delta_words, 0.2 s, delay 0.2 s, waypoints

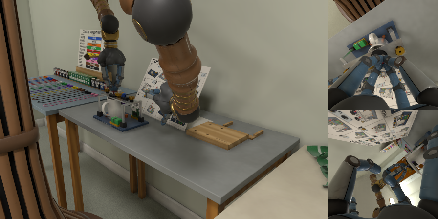R -6 271 1082, -29 1 96, -96 0 -29, 23, tips 0 -21 162, 140 0 163, 0 22 163, -145 0 158. L -239 292 1235, 1 100 -1, -88 1 48, 1, tips 0 9 180, 10 -1 180, 0 -11 180, -11 0 179. Base. Camera 452, 0 31 95, 100 -1 0

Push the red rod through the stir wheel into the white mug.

R right 0 tipaway 0 close 1t500501500i505500495m500499499r501500501 L down 14 tipaway 0 close 1t500491495i488499493m502515491r507500496 B501500500
